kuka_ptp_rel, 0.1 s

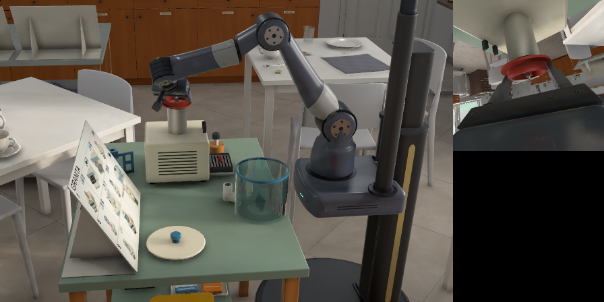R joints 0 42 62 -48 92 -69, 555 -164 271, -20 -74 -65, 96 -26 0, 77. Torso joints 422. Base. Camera 622 1689 951, -11 -90 -43, -99 12 1

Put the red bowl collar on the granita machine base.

PTP_REL {A1 0.00, A2 0.14, A3 0.22, A4 0.01, A5 -0.24, A6 0.26}
GRIP(66.6)
